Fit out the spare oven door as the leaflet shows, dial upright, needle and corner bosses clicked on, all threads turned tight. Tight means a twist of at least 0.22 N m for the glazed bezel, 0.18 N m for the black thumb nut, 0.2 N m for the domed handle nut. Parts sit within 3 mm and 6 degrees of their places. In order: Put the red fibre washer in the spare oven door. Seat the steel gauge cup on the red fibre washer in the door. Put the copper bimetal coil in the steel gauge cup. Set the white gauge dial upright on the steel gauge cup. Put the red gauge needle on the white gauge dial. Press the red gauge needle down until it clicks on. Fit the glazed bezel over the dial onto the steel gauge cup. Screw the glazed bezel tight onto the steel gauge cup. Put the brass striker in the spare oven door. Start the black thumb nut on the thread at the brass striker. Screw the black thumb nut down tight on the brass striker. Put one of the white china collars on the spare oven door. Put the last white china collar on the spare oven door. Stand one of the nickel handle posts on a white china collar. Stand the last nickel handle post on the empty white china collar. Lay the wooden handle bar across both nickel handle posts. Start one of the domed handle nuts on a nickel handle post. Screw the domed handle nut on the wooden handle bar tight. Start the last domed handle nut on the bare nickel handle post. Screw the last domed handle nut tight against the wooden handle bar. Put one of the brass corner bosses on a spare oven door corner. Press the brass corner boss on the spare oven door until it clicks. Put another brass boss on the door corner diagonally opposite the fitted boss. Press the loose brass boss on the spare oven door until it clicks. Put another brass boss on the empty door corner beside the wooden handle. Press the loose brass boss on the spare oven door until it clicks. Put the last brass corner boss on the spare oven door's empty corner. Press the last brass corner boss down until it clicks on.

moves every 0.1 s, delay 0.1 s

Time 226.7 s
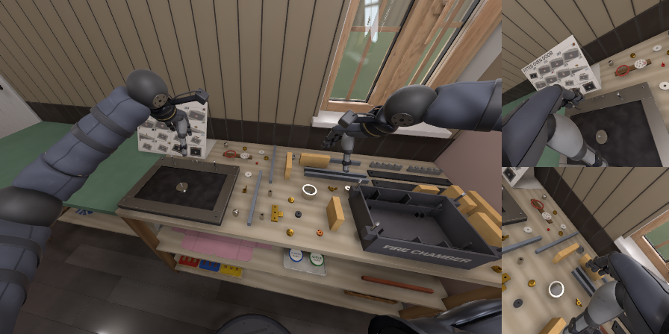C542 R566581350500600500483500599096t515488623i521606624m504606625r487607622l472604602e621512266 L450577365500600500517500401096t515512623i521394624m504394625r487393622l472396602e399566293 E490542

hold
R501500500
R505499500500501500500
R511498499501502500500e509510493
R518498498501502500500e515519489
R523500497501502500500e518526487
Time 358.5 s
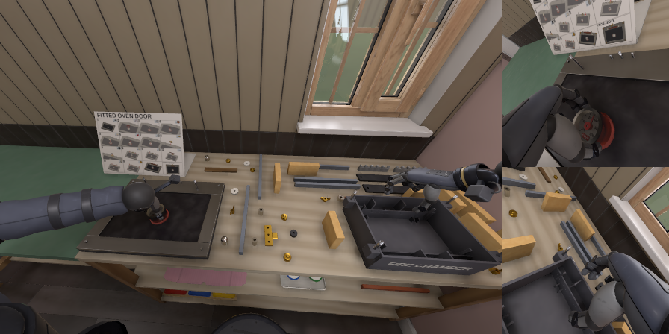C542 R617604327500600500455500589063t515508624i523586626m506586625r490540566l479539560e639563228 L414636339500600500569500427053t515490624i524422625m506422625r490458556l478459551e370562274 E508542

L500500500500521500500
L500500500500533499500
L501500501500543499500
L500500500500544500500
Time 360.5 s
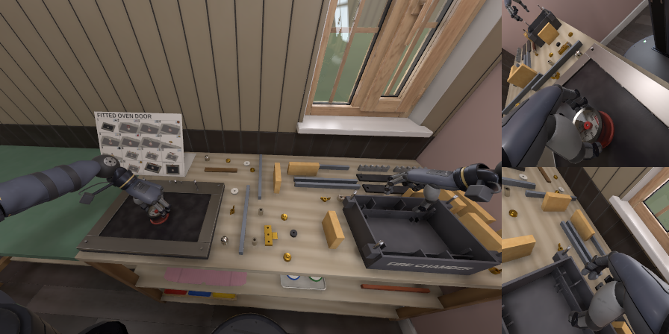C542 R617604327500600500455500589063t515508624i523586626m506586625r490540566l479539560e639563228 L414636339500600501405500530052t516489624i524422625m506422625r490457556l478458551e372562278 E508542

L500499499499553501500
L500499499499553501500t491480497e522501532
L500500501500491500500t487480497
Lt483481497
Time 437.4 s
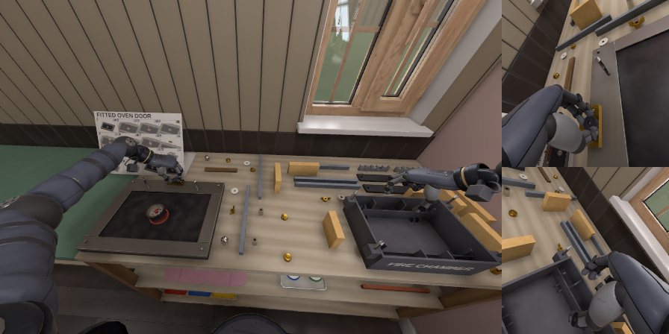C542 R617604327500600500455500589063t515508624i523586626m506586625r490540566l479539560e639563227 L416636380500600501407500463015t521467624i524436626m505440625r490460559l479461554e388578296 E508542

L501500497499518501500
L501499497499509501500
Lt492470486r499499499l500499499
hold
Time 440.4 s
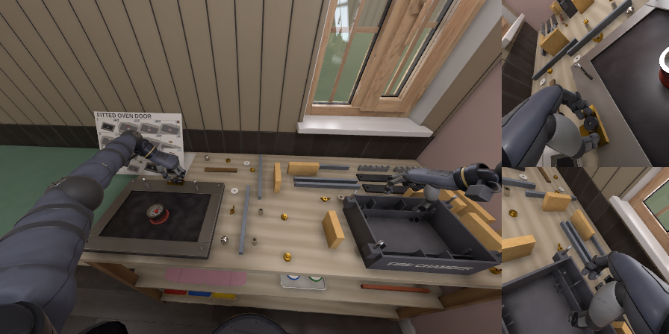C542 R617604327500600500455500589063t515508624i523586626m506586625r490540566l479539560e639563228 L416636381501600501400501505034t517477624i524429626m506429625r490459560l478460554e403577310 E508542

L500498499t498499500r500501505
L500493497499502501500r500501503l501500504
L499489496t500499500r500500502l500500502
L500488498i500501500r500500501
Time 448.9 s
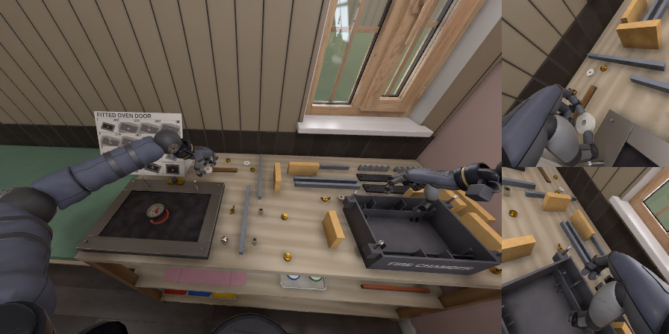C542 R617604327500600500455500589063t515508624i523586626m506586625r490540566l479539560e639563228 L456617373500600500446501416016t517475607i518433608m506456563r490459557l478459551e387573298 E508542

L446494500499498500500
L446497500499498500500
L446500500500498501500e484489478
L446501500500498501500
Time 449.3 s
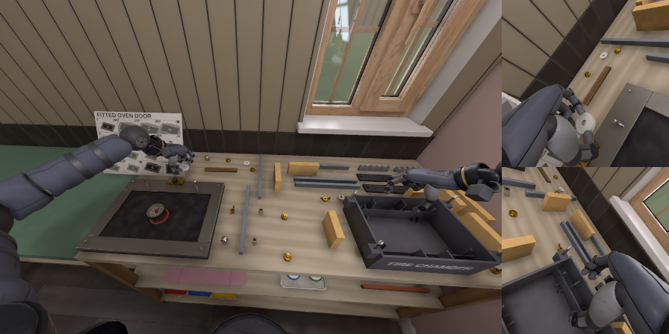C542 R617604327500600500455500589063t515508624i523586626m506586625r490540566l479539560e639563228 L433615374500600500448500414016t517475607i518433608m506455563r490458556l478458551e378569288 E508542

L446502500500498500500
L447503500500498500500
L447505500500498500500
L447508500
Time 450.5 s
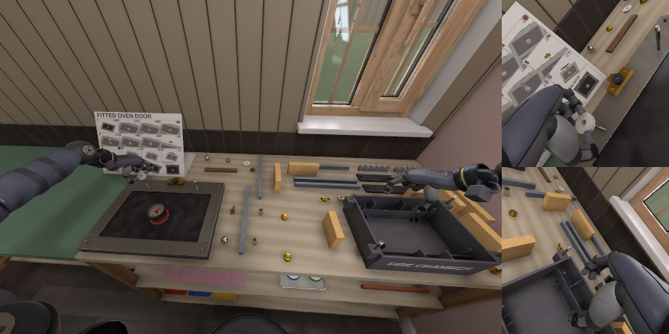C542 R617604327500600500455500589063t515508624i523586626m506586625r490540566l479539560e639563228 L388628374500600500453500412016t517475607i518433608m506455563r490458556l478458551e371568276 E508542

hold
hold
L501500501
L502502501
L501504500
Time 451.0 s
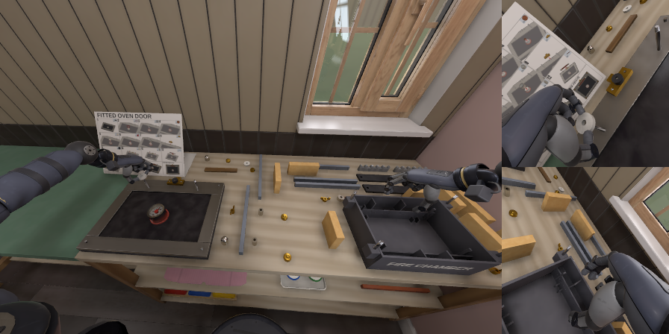C542 R617604327500600500455500589063t515508624i523586626m506586625r490540566l479539560e639563228 L389628375500600500453500412016t517475607i518433608m506455563r490458556l478458551e371568276 E508542

L500505500
L500505500
L500506500
L500507500
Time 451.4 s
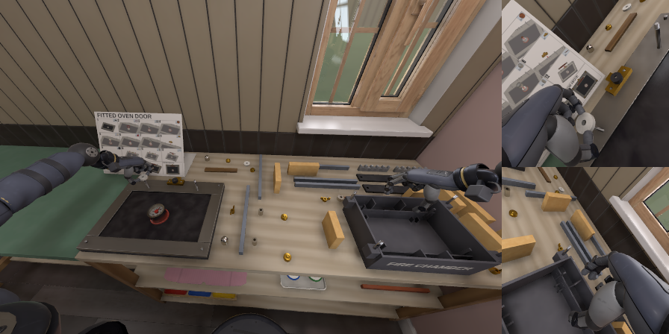C542 R617604327500600500455500589063t515508624i523586626m506586625r490540566l479539560e639563228 L389630375500600500453500412016t517475607i518433608m506455563r490458556l478458551e372569277 E508542

L500506500
L500506500
L500506500
L500507500
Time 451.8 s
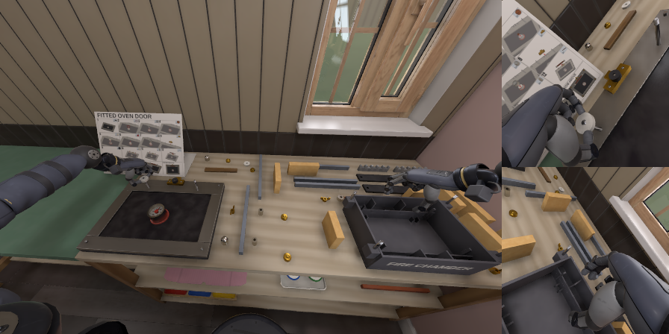C542 R617604327500600500455500589063t515508624i523586626m506586625r490540566l479539560e639563228 L389632375500600500453500412016t517475607i518433608m506455563r490458556l478458551e372569277 E508542

L500506500
L500505500
L501505500
L501505500
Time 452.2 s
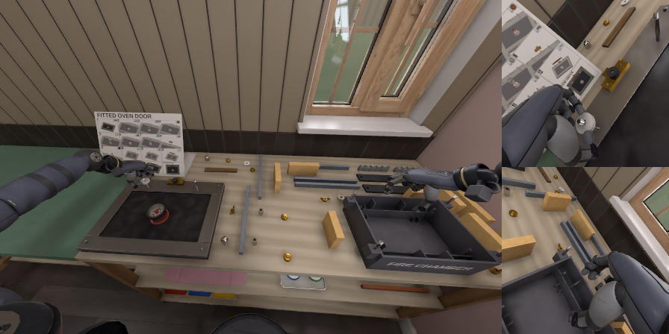C542 R617604327500600500455500589063t515508624i523586626m506586625r490540566l479539560e639563228 L389635375500600500453500412016t517475607i518433608m506455563r490458556l478458551e372570277 E508542

L500506500
L500506500e500498501
L500506500
L500505500
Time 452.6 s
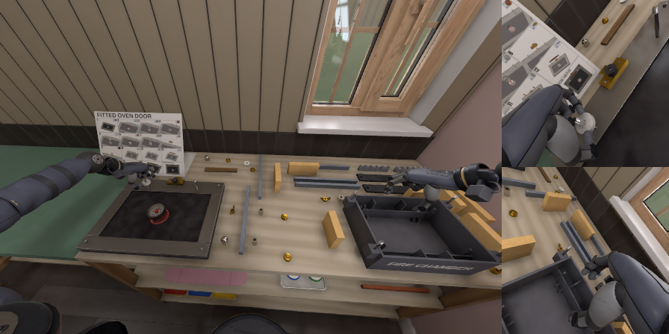C542 R617604327500600500455500589063t515508624i523586626m506586625r490540566l479539560e639563228 L389637375500600500453500412016t517475607i518433608m506455562r490458556l478458551e373570278 E508542

L501506500
L500506500
L500506500
L500506500t499498499r500499500
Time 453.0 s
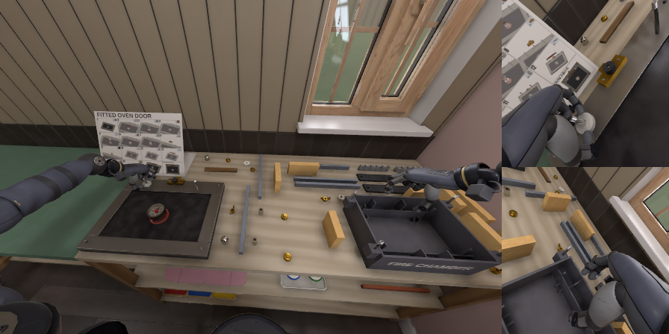C542 R617604327500600500455500589063t515508624i523586626m506586625r490540566l479539560e639563228 L389639375500600500453500412016t517475607i518433608m506455562r490458556l478458551e373571278 E508542

L501505500
L501505500
L500506500
L500506500
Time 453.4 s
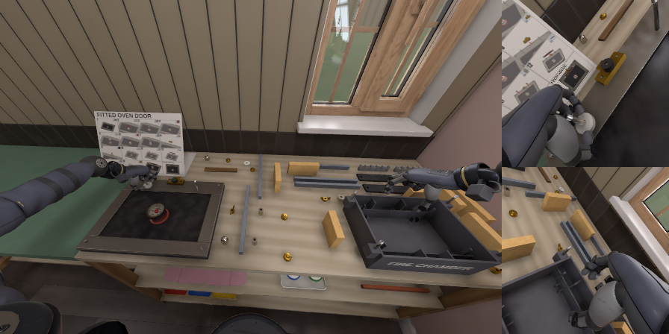C542 R617604327500600500455500589063t515508624i523586626m506586625r490540566l479539560e639563228 L389642375500600500453500412016t517475607i518433608m506455562r490457556l478458551e373572279 E508542

L501506500t499499499i501504498m500501502r500500501l501500501
L501505500
Li500505498l501501502
Li500506498
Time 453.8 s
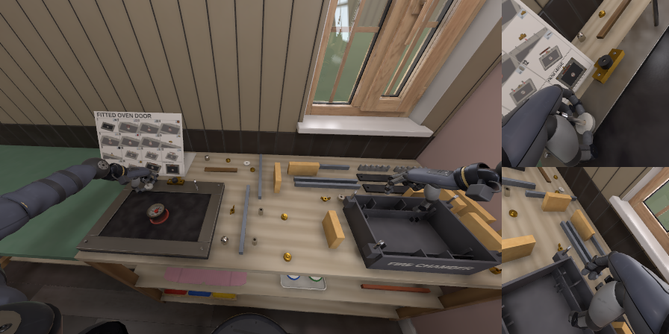C542 R617604327500600500455500589063t515508624i523586626m506586625r490540566l479539560e639563228 L389644375500600500453500412016t516475607i518433608m506456564r490457557l479458552e374573279 E508542

Lt499498499
Lm500499500r500500499l500499499
Lt500499499i501503499l500500499
Lt501500500i501500500m500501500r499500500l500500501
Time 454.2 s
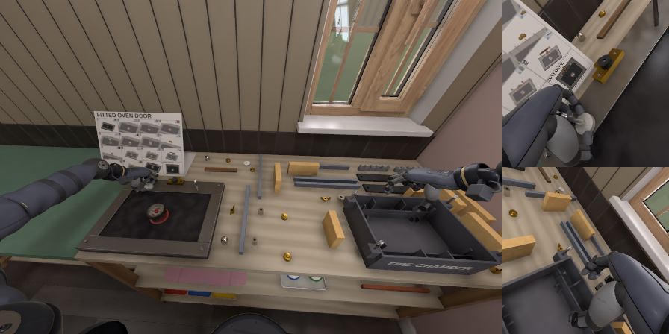C542 R617604327500600500455500589063t515508624i523586626m506586625r490540566l479539560e639563228 L389644375500600500453500412016t516475607i517433608m506456564r490457557l479459552e374573279 E508542

Lt500502500i500498500m500501500r500500501l500500501
Lt499503500i499497500
Lt499504500i499496500
Lt499506500i499493500m500500502r500501501l500500501
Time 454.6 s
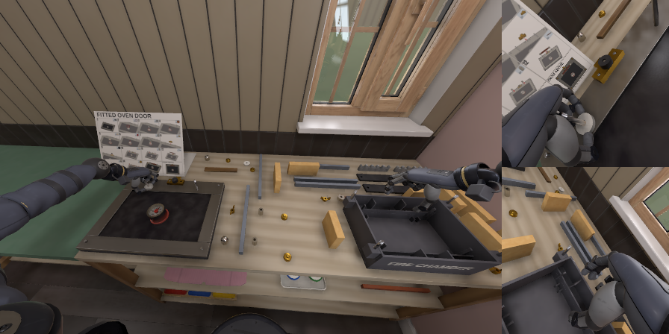C542 R617604327500600500455500589063t515508624i523586626m506586625r490540566l479539560e639563228 L389644375500600500453500412019t516477607i517431608m506456564r490457558l478459553e374573279 E508542

L500500499t500503500i499492500m500500503r500500502
Li499493500m500500509r500503504l501502503
Li500497500r500502504l501501503
Lm500500506r500500502l500500503
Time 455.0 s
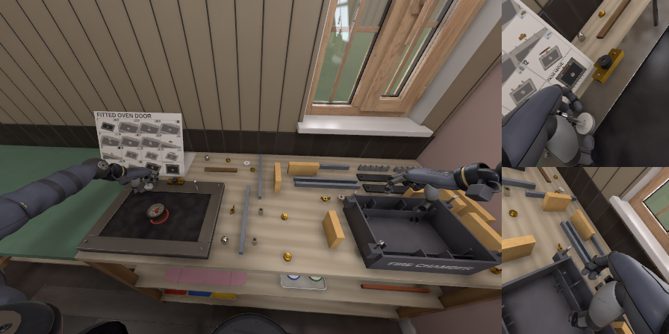C542 R617604327500600500455500589063t515508624i523586626m506586625r490540566l479539560e639563228 L389644374500600500453500412027t516482607i516423608m506457570r490459561l478460555e374573279 E508542

L500495500i500501500m500499507r500500502l500500503
L499487501m500499506r500500502l500500502
L498474501i500502500m500499505r500501503
L499463500m500500498r500500502l500500501
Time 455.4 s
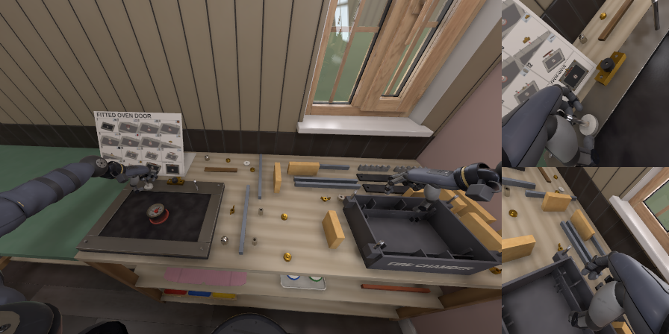C542 R617604327500600500455500589063t515508624i523586626m506586625r490540566l479539560e639563228 L389640375500600500453500412027t516482607i516423607m506456578r490460564l478460558e373572279 E508542

L499458500m500501496
L500460500r500500501
L500467500l501501501
L500474500
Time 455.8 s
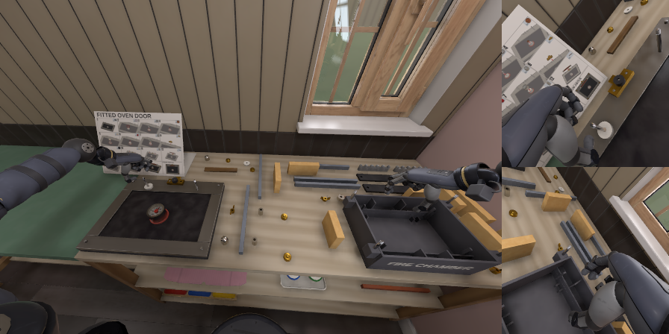C542 R617604327500600500455500589063t515508624i523586626m506586625r490540566l479539560e639563228 L388623375500600500453500412026t516482607i516424608m506456575r490460566l478460559e371567276 E508542

L499484500t501500500
L500493500
hold
hold
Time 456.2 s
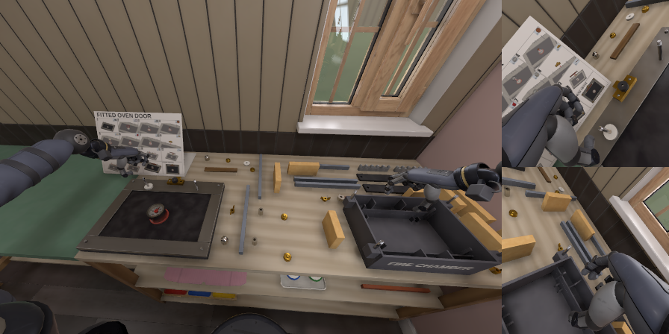C542 R617604327500600500455500589063t515508624i523586626m506586625r490540566l479539560e639563228 L388618375500600500453500412026t516482607i516424608m506457575r490460566l479461560e371565276 E508542

hold
B500500496
B500500483
R501500499 L501500500 B500500464
L502500501 B500500448
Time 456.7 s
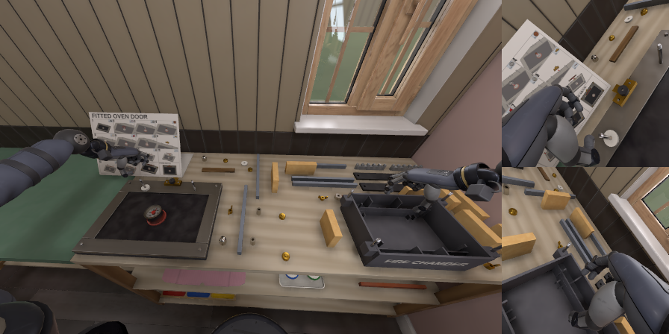C542 R617604327500600500455500589063t515508624i523586626m506586625r490540566l479539560e640563228 L388618375500600500453500412026t516481607i516424608m506457575r490460566l479461560e371565276 E508542

L503499501 B500500438
R502500499 B500500436
B500500440
B500500450
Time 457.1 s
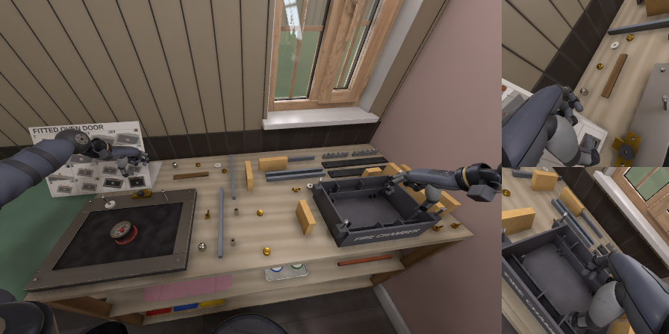C542 R617604326500600500455500589063t515508624i523586626m506586625r490540566l479539560e639563231 L389618375500600500453500412026t516481607i516424608m506457575r490460566l479461560e369565273 E508542

B500500465
R498500501 B500500484
L498500499
L497501499
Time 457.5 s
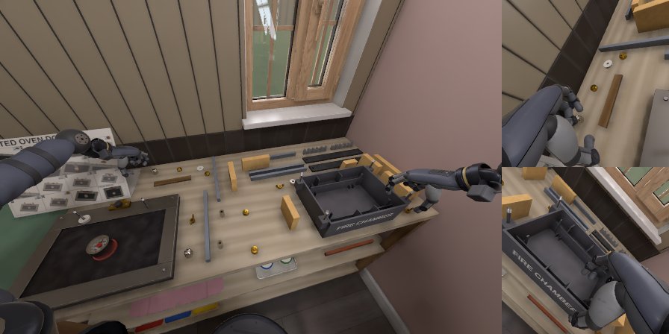C542 R617604327500600500455500589063t515508624i523586626m506586625r490540566l479539560e639563227 L389618375500600500453500412026t516481607i516424608m506457575r490460566l479461560e371565276 E508542

hold
R500500500
hold
hold
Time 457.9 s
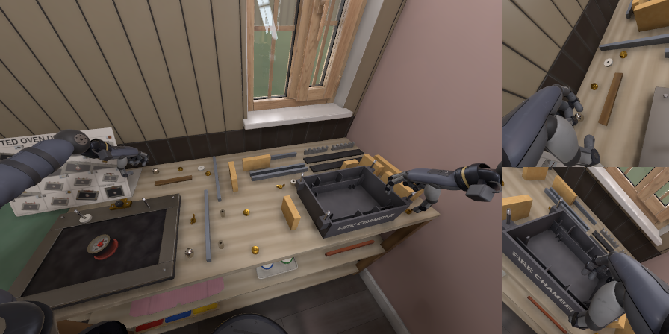C542 R617604327500600500455500589063t515508624i523586626m506586625r490540566l479539560e639563228 L388618375500600500453500412026t516481607i516424608m506457575r490460566l479461560e371565276 E508542

hold
E501500
E514500
E538500
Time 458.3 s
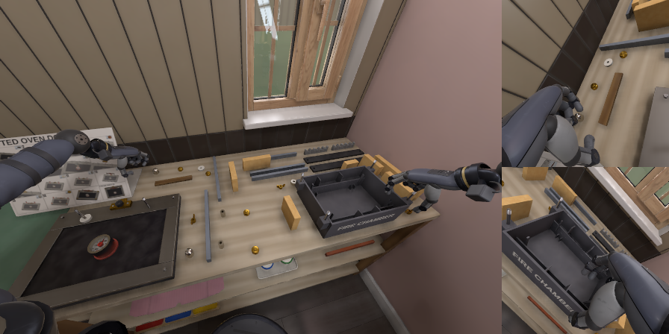C542 R617604326500600500456500590063t515508624i523586626m506586625r490540566l479539560e639563227 L389618375500600500452500412026t516481607i516424608m506457575r490460566l479461560e371565276 E508542

E562500
E569500
E554500
hold
